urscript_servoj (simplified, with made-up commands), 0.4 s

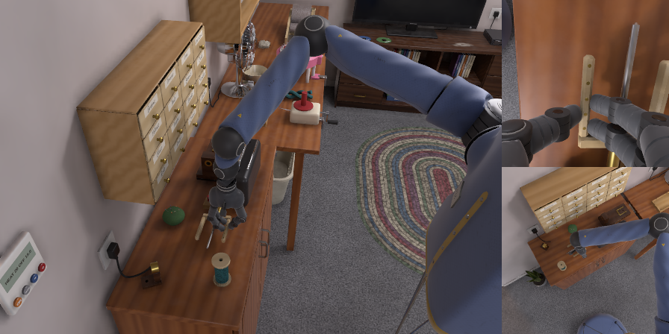R joints 105 23 -121 101 -65 5 157, 789 -93 67, 5 -6 -100, 99 17 4, 6, tips 0 -15 177, 15 13 178, -15 13 178. Torso joints 696. Camera 424 762 1074, 24 -73 -63, -95 -32 0
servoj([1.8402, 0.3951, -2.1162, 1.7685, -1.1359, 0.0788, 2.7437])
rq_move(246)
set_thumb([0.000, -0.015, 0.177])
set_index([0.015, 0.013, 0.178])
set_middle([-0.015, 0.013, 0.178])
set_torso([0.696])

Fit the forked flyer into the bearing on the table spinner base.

servoj([1.9508, 0.4373, -2.1533, 1.8836, -1.1255, -0.0079, 2.5243])
rq_move(255)
set_thumb([0.000, 0.000, 0.170])
set_index([0.015, 0.002, 0.174])
set_middle([-0.015, 0.002, 0.173])
